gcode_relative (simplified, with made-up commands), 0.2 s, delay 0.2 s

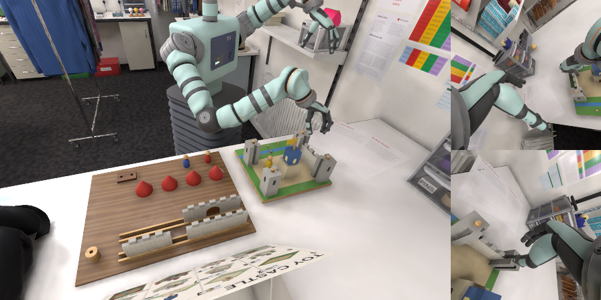R 579 -152 1139, 26 -15 -95, 71 70 8, 30, tips 12 18 105, 18 61 106, 3 61 105. L 468 -5 1354, 0 0 -100, -100 0 0, 81, tips 13 10 103, 18 -89 104, 3 -90 105. Base. Camera 666 -845 1567, -42 64 -65, 82 58 4

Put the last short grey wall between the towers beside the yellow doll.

T1 G91 G1 X-16.5 Y-42.0 Z12.3 A1.5 B0.2 C-6.0 S30.0
